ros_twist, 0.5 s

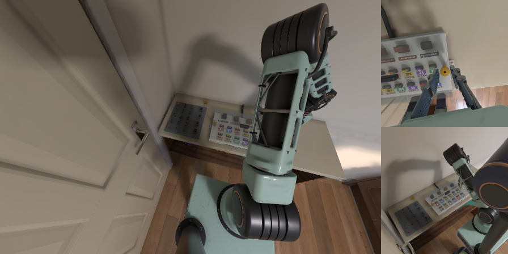R 465 -201 93, -1 0 -100, 15 -99 0, 35. Base. Camera -13 155 702, 52 15 -84, 28 -96 0

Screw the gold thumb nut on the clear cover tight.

twist: {linear: {x: 0.000, y: 0.000, z: 0.000}, angular: {x: 0.01, y: 0.01, z: 2.11}}
gripper: {position: 0.035}
cmd_vel: {linear: {x: 0.000, y: 0.000}, angular: {z: 0.000}}
